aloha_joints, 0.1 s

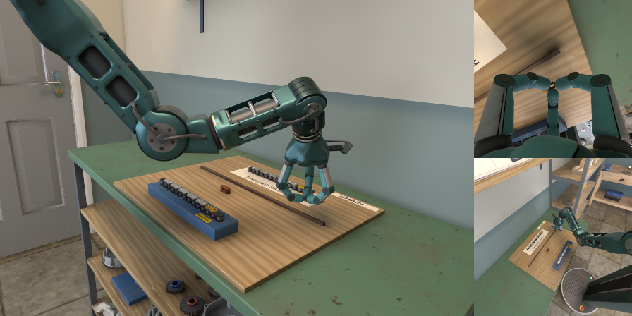R joints 33 32 80 32 -90 120, 534 -236 67, 1 -7 -100, -85 -52 3, 10, tips 0 -14 136, 11 7 135, -12 7 135. Torso joints 690. Base. Camera -4 -648 368, 60 74 -30, 78 -62 3
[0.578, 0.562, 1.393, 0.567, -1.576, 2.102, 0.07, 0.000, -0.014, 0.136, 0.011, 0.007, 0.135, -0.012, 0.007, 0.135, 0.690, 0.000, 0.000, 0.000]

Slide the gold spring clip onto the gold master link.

[0.586, 0.386, 1.713, 0.550, -1.702, 2.147, 0.00, 0.000, -0.012, 0.134, 0.009, 0.006, 0.134, -0.009, 0.006, 0.133, 0.690, 0.000, 0.000, 0.000]
